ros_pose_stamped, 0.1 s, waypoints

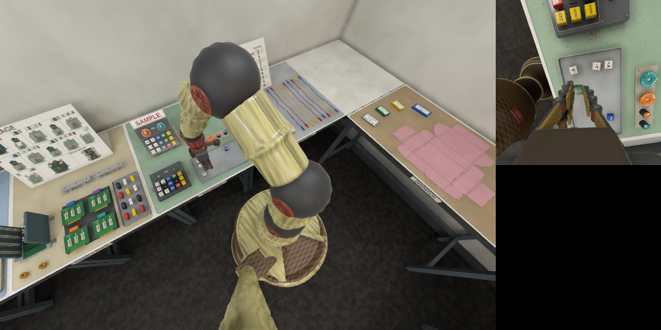R 476 65 86, 0 -1 -100, 96 -28 0, 19. Camera 27 153 885, 35 -28 -89, -62 -79 0
pose: {position: {x: 0.4756, y: 0.0651, z: 0.0856}, orientation: {x: 0.800, y: 0.600, z: -0.005, w: 0.004}}
gripper: {position: 0.0192}

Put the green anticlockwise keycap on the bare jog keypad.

pose: {position: {x: 0.4806, y: 0.0835, z: 0.0859}, orientation: {x: 0.743, y: 0.669, z: -0.002, w: 0.002}}
gripper: {position: 0.0136}
